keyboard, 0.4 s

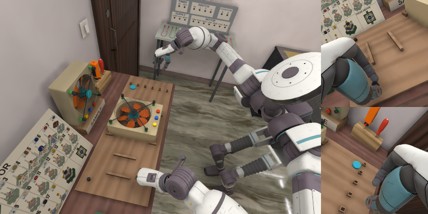R 75 680 960, 0 100 1, -98 0 18, 13, tips 22 34 153, 23 82 154, 9 54 93. L 32 815 268, 2 99 14, 98 1 -18, 1, tips 21 -42 153, 24 -72 155, 8 -54 80. Base. Camera 1697, 8 74 66, 99 -11 0

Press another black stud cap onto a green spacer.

L> a7 r45 w81 x1 middle 0 -1 0
